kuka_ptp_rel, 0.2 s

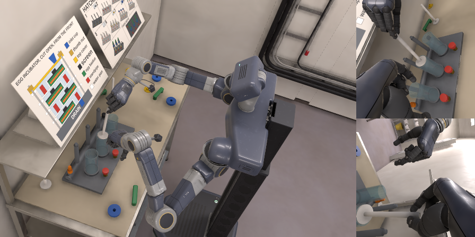R joints 10 81 -51 73 88 -62 -60, 570 118 1152, 52 40 -76, -27 92 30, 0, tips 15 35 124, 17 56 125, 7 44 67, -10 40 60, -20 38 54. L joints 61 77 -43 103 85 -98 -17, 462 269 1114, 15 9 -98, -67 74 -3, 42, tips 15 -7 124, 15 -86 125, 6 -43 74, -9 -40 66, -21 -39 59. Torso joints 556. Base. Camera 185 1097 2344, 6 -66 -75, -94 -28 17

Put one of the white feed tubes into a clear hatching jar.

R: PTP_REL {A1 0.68, A2 -0.27, A3 -1.18, A4 0.46, A5 0.61, A6 0.97, A7 -0.23}
L: PTP_REL {A1 0.05, A2 -0.11, A3 -0.04, A4 0.05, A5 -0.05, A6 0.03, A7 -0.06}
L: GRIP(41.8)
